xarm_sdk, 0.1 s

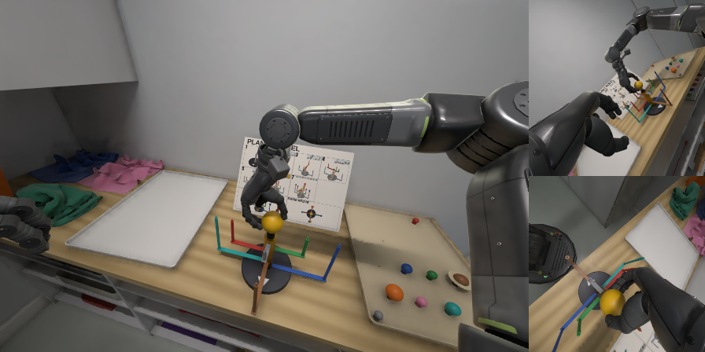R 436 -186 964, -20 -42 -88, 38 80 -47, 46, tips 13 16 124, 24 77 125, 6 76 125, -10 42 57, -22 41 51. L 375 168 1079, 16 -39 -91, -33 84 -42, 42, tips 15 -18 124, 24 -75 125, 6 -75 125, -10 -40 66, -22 -39 59. Base. Head -23 23. Camera 170 -36 1276, 77 -36 -53, -38 -92 7
right.set_servo_cartesian([435.5, -185.7, 963.6, -152.0, 0.0, 154.4])
right.set_gripper_position(406)
right.move_thumb(12.9, 15.6, 124.3)
right.move_index(24.0, 76.5, 125.5)
right.move_middle(5.7, 76.2, 125.3)
right.move_ring(-10.2, 41.8, 56.5)
right.move_little(-21.7, 41.4, 51.1)
left.set_servo_cartesian([375.5, 168.2, 1078.7, -155.0, 0.1, -158.4])
left.set_gripper_position(370)
left.move_thumb(15.2, -18.4, 124.4)
left.move_index(23.5, -75.0, 125.3)
left.move_middle(6.2, -75.3, 125.2)
left.move_ring(-9.9, -40.3, 65.6)
left.move_little(-21.6, -39.4, 59.3)
base.move(0.0, 0.0, 0.0)
head.move(-22.8, 22.9)

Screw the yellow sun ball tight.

right.set_servo_cartesian([436.8, -185.6, 963.5, -151.9, 0.0, 123.4])
right.set_gripper_position(277)
right.move_thumb(16.8, 34.5, 121.3)
right.move_index(22.9, 68.8, 124.4)
right.move_middle(5.7, 69.5, 123.8)
right.move_ring(-10.5, 42.1, 56.3)
right.move_little(-21.0, 40.7, 51.7)
left.set_servo_cartesian([375.5, 168.4, 1078.5, -155.0, 0.1, -158.4])
left.set_gripper_position(374)
left.move_thumb(15.4, -18.5, 124.4)
left.move_index(23.5, -75.8, 125.8)
left.move_middle(6.2, -76.1, 125.2)
left.move_ring(-9.9, -40.2, 65.3)
left.move_little(-21.3, -39.4, 58.7)
